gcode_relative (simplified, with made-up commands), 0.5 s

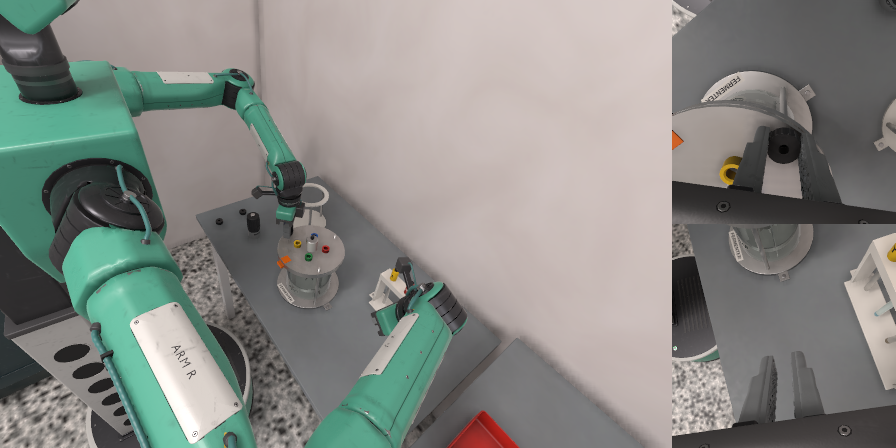R 488 -436 274, 4 50 -86, 100 -8 0, 13. L 468 -26 193, 1 0 -100, 66 75 1, 25. Base. Camera 132 -666 895, 47 57 -67, 83 -54 12

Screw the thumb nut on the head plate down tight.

T1 G91 G1 X0.4 Y0.3 Z-0.1
T2 G91 G1 X-0.5 Y0.0 Z-0.3 A0.3 B0.5 C-16.6 S36.2
